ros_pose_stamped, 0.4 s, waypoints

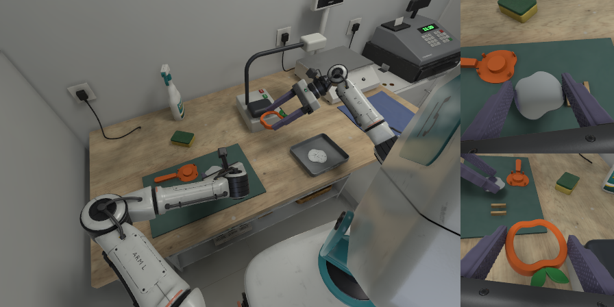R 624 -146 161, 16 81 -56, 98 -19 0, 90. L 532 127 72, 73 12 -67, 17 -99 1, 73. Base. Camera 44 174 740, 63 -15 -77, -32 -94 -8
right_pose: {position: {x: 0.6239, y: -0.1455, z: 0.1610}, orientation: {x: -0.683, y: -0.562, z: -0.361, w: 0.296}}
right_gripper: {position: 0.0896}
left_pose: {position: {x: 0.5319, y: 0.1271, z: 0.0723}, orientation: {x: -0.910, y: -0.079, z: -0.406, w: 0.032}}
left_gripper: {position: 0.0729}
base: {forward: 0.0000, left: 0.0000, turn_left: 0.000}

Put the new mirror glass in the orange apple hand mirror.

right_pose: {position: {x: 0.6240, y: -0.1457, z: 0.1611}, orientation: {x: -0.683, y: -0.561, z: -0.361, w: 0.297}}
right_gripper: {position: 0.0796}
left_pose: {position: {x: 0.5702, y: 0.1736, z: 0.0712}, orientation: {x: -0.868, y: -0.282, z: -0.388, w: 0.127}}
left_gripper: {position: 0.0633}
base: {forward: -0.0001, left: 0.0000, turn_left: 0.000}
